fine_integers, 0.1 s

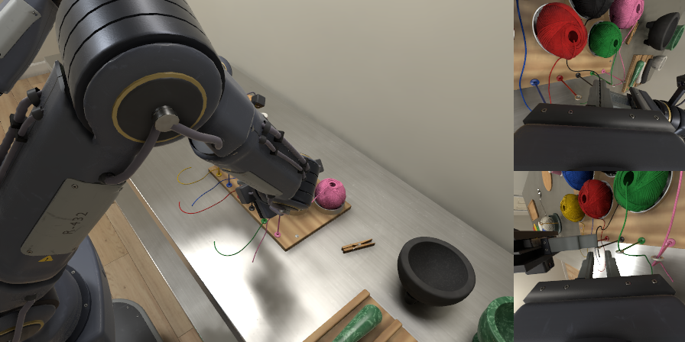R 473 -144 95, 16 68 -71, -3 -72 -69, 20. L 505 -133 100, -3 -67 -74, 4 -74 67, 1. Camera 158 -535 609, 48 55 -68, 77 -64 3
47262,-14419,9455,-23697,1107,-1831,2014,50524,-13312,9991,24088,352,-528,87

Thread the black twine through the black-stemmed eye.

47266,-14370,9477,-23692,1112,-1819,1714,50516,-13314,9982,24089,351,-531,300
